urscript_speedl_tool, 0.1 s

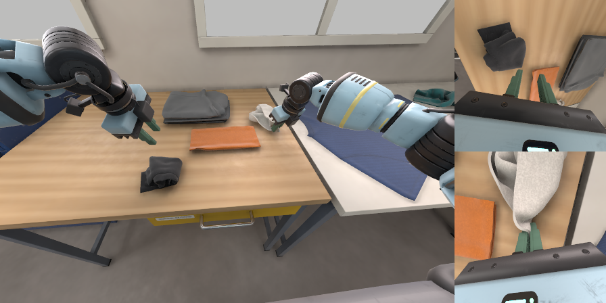R 200 382 508, -14 94 32, 90 -1 44, 3. L -204 264 324, 9 94 34, 7 -34 94, 32. Base. Head -6 46. Camera 1209, 0 72 70, 100 0 0

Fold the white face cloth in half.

speedl(in_tool([0.064, 0.004, -0.119, -0.01, 0.00, -0.08]), a=5) # right
rq_move(255) # right
speedl(in_tool([0.000, 0.000, 0.000, 0.00, 0.00, 0.00]), a=5) # left
rq_move(180) # left
set_base([0.000, 0.000, 0.00])
set_head([0.00, 0.00])
